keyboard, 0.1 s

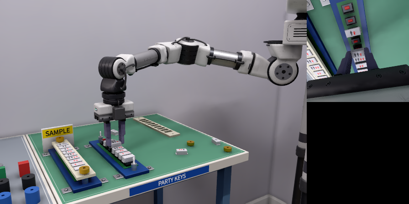R -120 312 838, -1 100 0, 86 1 51, 32. Base. Camera 1186, 0 22 98, 100 1 0

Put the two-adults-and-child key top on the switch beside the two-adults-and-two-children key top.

> f2 w1 x7
